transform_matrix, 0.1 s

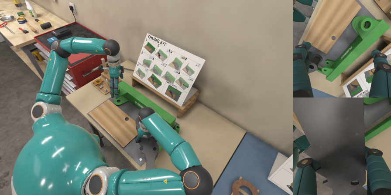R 345 -192 111, 0 -2 -100, 82 -58 2, 15, tips 0 -18 142, 12 11 143, -12 18 144. L 425 102 262, 0 0 -100, 83 56 0, 126, tips 0 75 145, 12 -74 147, -12 -74 147. Base. Camera 60 -446 900, 48 45 -75, 68 -73 0
right matrix: 0.578 0.816 0.005 0.345 0.816 -0.578 -0.024 -0.192 -0.017 0.018 -1.000 0.111; gripper: 0.015; thumb: 0.000 -0.018 0.142; index: 0.012 0.011 0.143; middle: -0.012 0.018 0.144
left matrix: -0.564 0.826 0.002 0.425 0.826 0.564 0.002 0.102 0.001 0.003 -1.000 0.262; gripper: 0.126; thumb: 0.000 0.075 0.145; index: 0.012 -0.074 0.147; middle: -0.012 -0.074 0.147
base: 0.000 0.000 0.000

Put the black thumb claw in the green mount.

right matrix: 0.601 0.799 -0.002 0.345 0.799 -0.601 -0.015 -0.181 -0.013 0.007 -1.000 0.112; gripper: 0.001; thumb: 0.000 -0.002 0.135; index: 0.012 -0.002 0.138; middle: -0.012 0.004 0.140
left matrix: -0.564 0.826 0.003 0.424 0.826 0.564 0.001 0.103 -0.001 0.003 -1.000 0.263
